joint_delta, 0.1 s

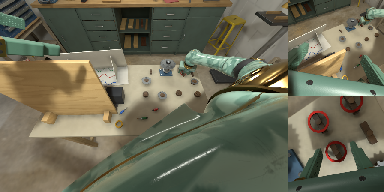R joints 17 66 -33 69 70 -61 -108, 396 -636 23, 22 -28 -93, -79 -61 0, 58. L joints 94 40 -58 124 -114 80 -10, 401 21 506, 35 -71 -61, -93 -33 -15, 110. Torso joints 438. Base. Camera 92 -40 621, 43 -30 -85, -57 -82 0

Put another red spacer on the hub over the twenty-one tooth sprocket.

R501501500501501498501478 B500500500
